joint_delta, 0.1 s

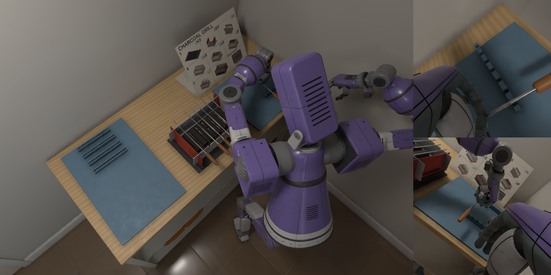R joints 113 105 -58 138 111 -71 2, 321 -287 252, 0 0 -100, 82 57 0, 28, tips 15 25 124, 23 69 125, 6 68 125, -10 40 66. L joints 110 2 -83 56 82 -75 -6, 574 -74 81, -17 30 -94, -47 81 35, 0, tips 18 -38 106, 20 -52 108, 7 -44 63, -10 -42 56. Torso joints 426. Base. Camera -234 443 1222, 44 -12 -89, -24 -97 1

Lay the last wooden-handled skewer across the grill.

R501499502501500499502501t500500500i500500500m500500500r500500500 L544566513601536467538501t501489494i501511493m500499499r500500500 B500500500
